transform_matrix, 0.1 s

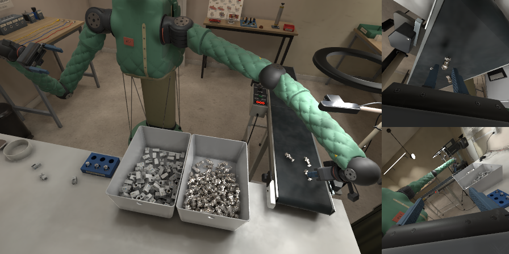R 526 -211 391, -1 100 -7, 92 -2 -39, 110. L 631 960 132, -47 -17 -87, 34 -94 0, 32. Base. Camera 1195 532 822, -70 -13 -70, -22 97 5
right matrix: 0.386 0.922 -0.009 0.526 0.070 -0.020 0.997 -0.211 0.920 -0.386 -0.072 0.391; gripper: 0.110
left matrix: 0.812 0.345 -0.471 0.631 0.299 -0.939 -0.171 0.960 -0.501 -0.002 -0.866 0.132; gripper: 0.032
base: 0.000 0.000 0.000

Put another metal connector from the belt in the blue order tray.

right matrix: 0.385 0.923 -0.009 0.526 0.069 -0.019 0.997 -0.211 0.920 -0.385 -0.071 0.391
left matrix: 0.815 0.341 -0.468 0.632 0.295 -0.940 -0.171 0.959 -0.499 0.001 -0.867 0.128
